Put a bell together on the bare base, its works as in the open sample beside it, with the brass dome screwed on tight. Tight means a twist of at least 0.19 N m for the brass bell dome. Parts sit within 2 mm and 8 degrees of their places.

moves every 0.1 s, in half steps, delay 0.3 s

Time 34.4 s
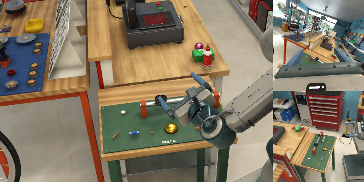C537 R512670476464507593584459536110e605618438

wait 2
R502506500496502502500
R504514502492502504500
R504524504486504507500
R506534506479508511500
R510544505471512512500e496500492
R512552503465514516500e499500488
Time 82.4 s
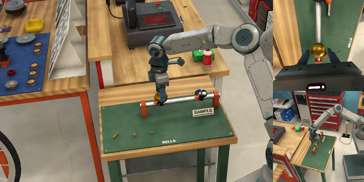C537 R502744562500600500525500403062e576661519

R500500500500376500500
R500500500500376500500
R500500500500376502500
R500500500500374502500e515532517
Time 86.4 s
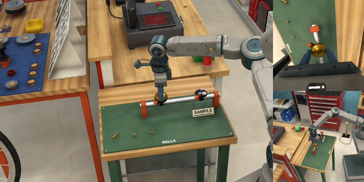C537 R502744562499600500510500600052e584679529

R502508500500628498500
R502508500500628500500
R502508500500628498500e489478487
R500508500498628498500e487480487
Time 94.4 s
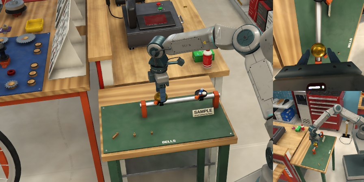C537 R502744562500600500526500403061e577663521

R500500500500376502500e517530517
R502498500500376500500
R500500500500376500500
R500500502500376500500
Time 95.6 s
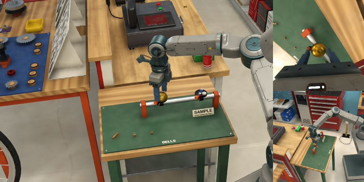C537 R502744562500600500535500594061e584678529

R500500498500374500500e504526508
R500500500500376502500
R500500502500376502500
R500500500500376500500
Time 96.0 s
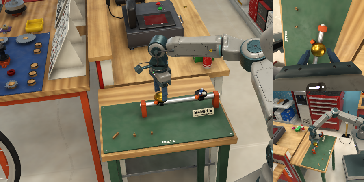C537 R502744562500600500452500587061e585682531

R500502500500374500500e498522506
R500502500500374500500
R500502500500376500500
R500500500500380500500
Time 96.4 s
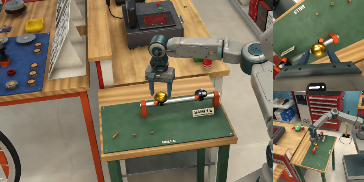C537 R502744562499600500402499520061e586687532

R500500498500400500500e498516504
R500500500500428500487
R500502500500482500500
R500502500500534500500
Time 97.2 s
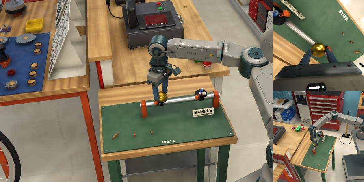C537 R502744562500600500434500425052e585691533

R500508500500628500500e504488496
R500508500500628500500e498490498
R500508500498628500500
R500508500498626500500
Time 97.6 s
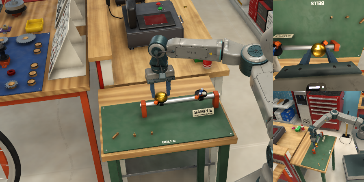C537 R502744562500600500400500493052e585688532

R500508500500626498500
R500508500500626498500e496482494
R500506500500628498500e496484494
R500506500498628500500
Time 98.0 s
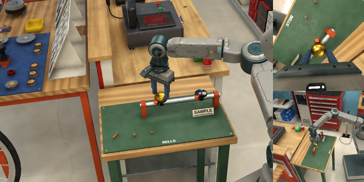C537 R502744562499600500431499572052e585685531

R500506500500628500500
R500506500500626498500
R500506500500626498500e492478492
R500506500500626498500
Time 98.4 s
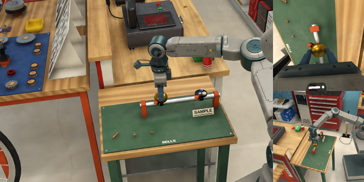C537 R502744562500600500510500600052e584681530

R502506500500628500500
R502506500500628500500
R500506500500628498500
R500506500498626498500e487478487
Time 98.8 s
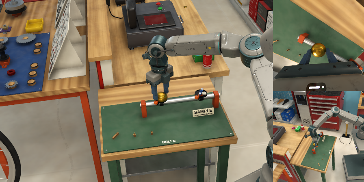C537 R502744562500600500582500558052e583676528

R500506500500626498500
R500506500500628498500
R500506500500628498500e485478485
R500506500500624500500
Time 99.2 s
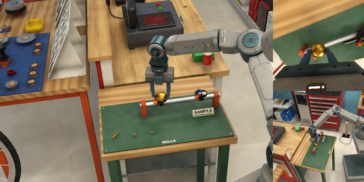C537 R502744562500600500597500475052e581670525

R500506500500602500500
R500506500500576500500
R500506500498544500500
hold
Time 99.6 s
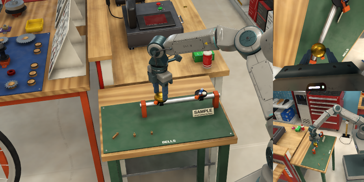C537 R502744562500600500544500410052e578665522

hold
hold
R500502500500478500510
R500498500500450500500
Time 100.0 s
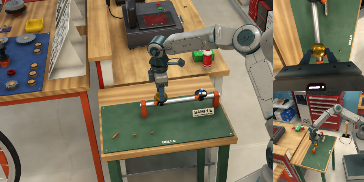C537 R502744562500600500510500401052e576663520

R500496500500416500500
R502496500500392500500
R500500500500378500500e517530519
R500500500500376500500
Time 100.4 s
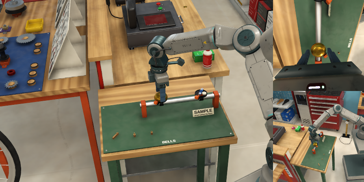C537 R502744562500600500526500403062e577663521

R500502500500376500500
R500500500500374502500
R500500500500374502500
R502500500500376500500e513530515
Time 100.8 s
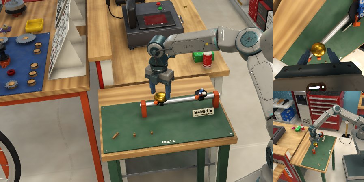C537 R502744562500600500587500450062e580668524

R500500500500376500500
R498502500500376500500
R500500500500376502500
R500500500500376502500e509530513
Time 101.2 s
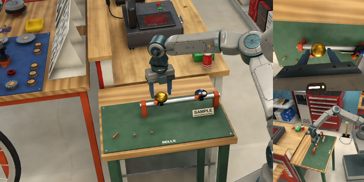C537 R502744562500600500594500534062e582673527

R502500500500374500500
R500500500500374500500
R500500498500376500500
R500500498500376500500
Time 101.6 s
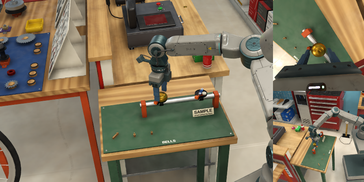C537 R502744562500600500535500594062e584679529

R500500500500376500500e504526508
R500500500500374500500
R500500500500376500500
R500500500500376500500
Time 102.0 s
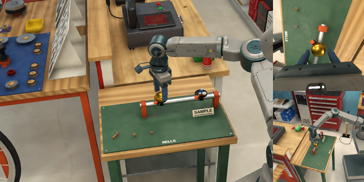C537 R502744562500600500452500587062e585683531

R500500500498376500500e498522506
R500502500498374500500
R500502500500374502500
R500500500500380502500
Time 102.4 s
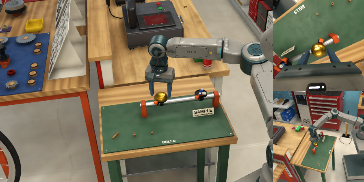C537 R502744562500600500402500520062e585687532

R500500500500400500500e502516502
R500502500500430500487
R500502500500480500500
R500502500500532500500
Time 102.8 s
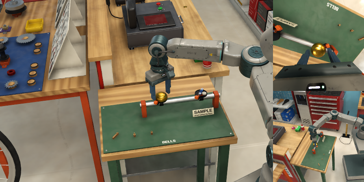C537 R502744562499600500421499439062e586691533

R500504500500576498500
R500506500500604498500e500492498
R500506500500616500500
R500506500500620500500
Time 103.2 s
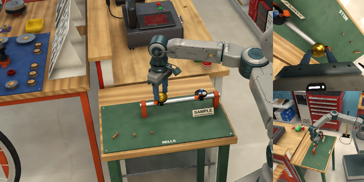C537 R502744562500600500435499424050e585692533

R500506500500620500500
R500506500500620498500e498488496
R500506500500618500500
R500506500498620500500
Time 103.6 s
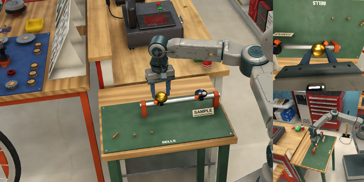C537 R502744562500600500401500488051e586689533

R500506500500620500500
R500506500500620498500e496486496
R500504500500618498500
R500504500500620500500
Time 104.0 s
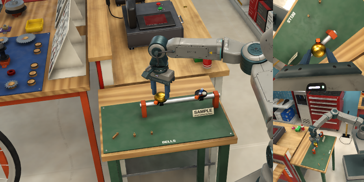C537 R502744562499600500424499565051e585686532

R500504500500620500497
R500504500500620500500e496482494
R500504500500618498500
R500504500500618500500
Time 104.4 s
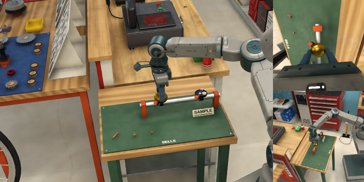C537 R502744562500600500495500600051e585682530

R500504500500618500500
R500504500500616500500
R500504500500596498500e492484492
R500504500500572498500
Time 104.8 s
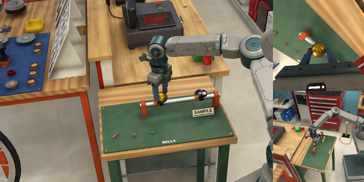C537 R502744562500600500569500572051e583677529

R500504500498540500500
R500506500498518500510
R500510500500504500509
R500514500
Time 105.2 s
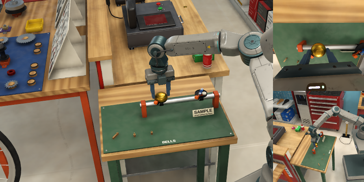C537 R502744562500600501599500514052e582673527

R500508500
R500502500500500500460
R500500500500500500460
R500500500500500500490
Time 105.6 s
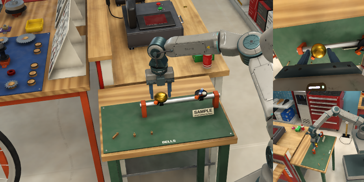C537 R502746562500600500600500507061e582674527

R500500500500500500490
R500500500500500500490
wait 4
R500500500500510500500
R500500500500520500500
R500500500500530500500
R500500500500536500500
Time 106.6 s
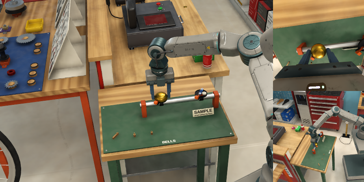C537 R502746562500600500600500507055e582674527

R500500500500496500500
hold
hold
hold
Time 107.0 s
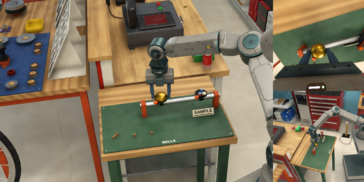C537 R502746562500600500599500490055e581672526

hold
R500502500500504500500
R500504500500510500500
hold
hold
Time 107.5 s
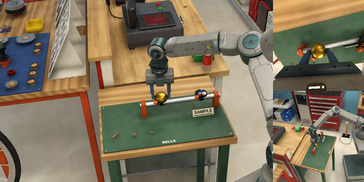C537 R502746562500600500600500498055e581673527

hold
R500500500500500500500
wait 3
R500500500500500500516
hold
hold
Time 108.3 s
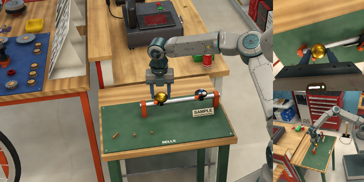C537 R502746562500600500600500495055e581673526

hold
R500492500500502500520
R502470498500504500500
R504446494506504504500
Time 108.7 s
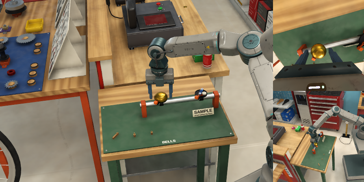C537 R502746562500600500600500495071e581673526

R511426487519502515500
R515422479533500526500
R519428475540500530500
R517442475538500528500e581424443
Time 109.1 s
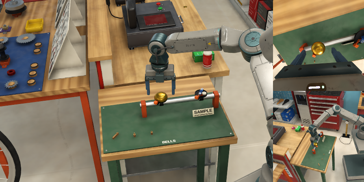C537 R503739561498600503600502493091e582669525

R513460479529500522500
R509476486519500515500
R504490494
hold
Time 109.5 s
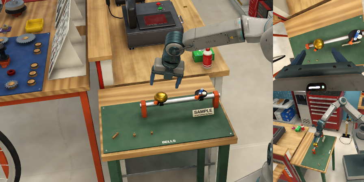C537 R506726556479594529597523496091e598653515

hold
R500500500500500500500
hold
hold
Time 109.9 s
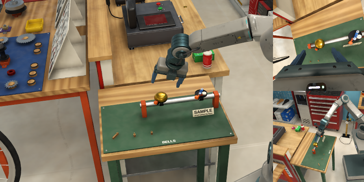C537 R507724555475591534596527498091e603648510

hold
hold
hold
hold
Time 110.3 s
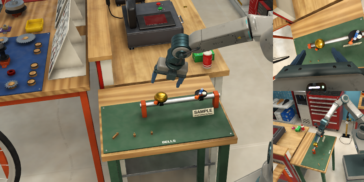C537 R507724555475591534596527498091e603648510

hold
hold
hold
hold
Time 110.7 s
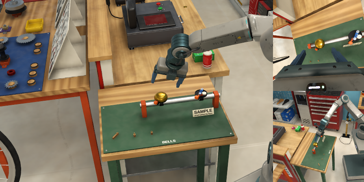C537 R507724555475591534596527498091e603648510

hold
hold
hold
hold
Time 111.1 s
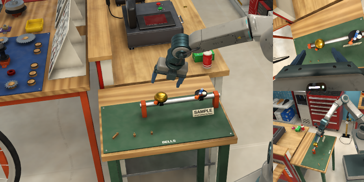C537 R507724555475591534596527498091e603648510

done
